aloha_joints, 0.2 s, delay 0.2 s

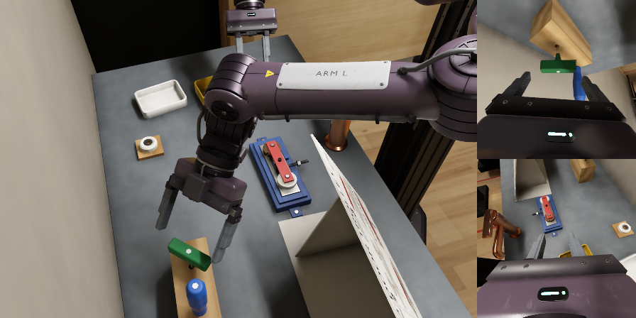R joints 27 50 -48 115 -53 -6 -136, 406 -24 168, 12 74 -66, 99 -16 0, 45. L joints 75 47 -93 83 -65 -51 162, 620 363 160, 48 48 -73, -68 73 4, 104. Torso joints 882. Base. Camera 612 704 774, -14 -61 -78, -97 24 -2
[1.307, 0.818, -1.619, 1.449, -1.129, -0.886, 2.820, 0.95, 0.467, 0.872, -0.834, 2.010, -0.920, -0.111, -2.374, 0.40, 0.882, 0.000, 0.000, 0.000]

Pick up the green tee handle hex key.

[1.428, 0.832, -1.622, 1.442, -1.261, -0.710, 2.399, 0.95, 0.467, 0.872, -0.834, 2.009, -0.920, -0.111, -2.373, 0.40, 0.882, 0.000, 0.000, -0.001]
